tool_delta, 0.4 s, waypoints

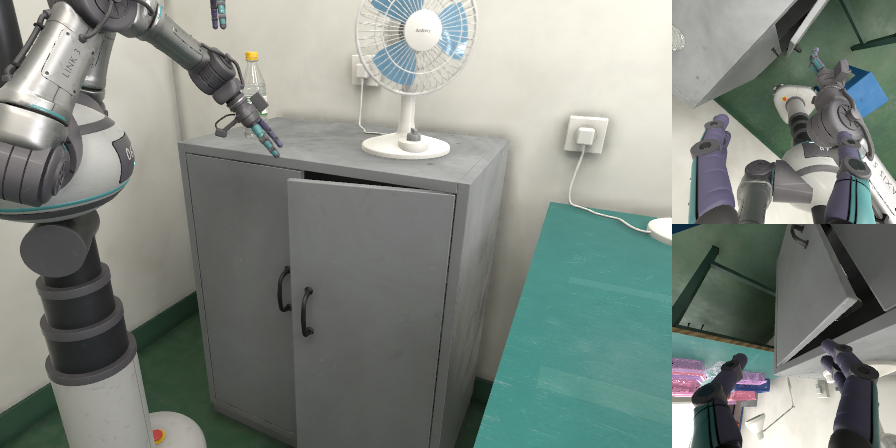R -113 199 853, 60 80 4, -11 3 99, 61, tips 0 -37 97, 8 36 97, -8 36 97. L -212 -17 928, 0 100 0, 29 0 -96, 83, tips 0 50 96, 8 -49 97, -8 -49 97. Camera 677, 0 38 92, 100 0 0

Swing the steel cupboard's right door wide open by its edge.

R531568536502473508506t500497500i500503499m500503499 L501501500
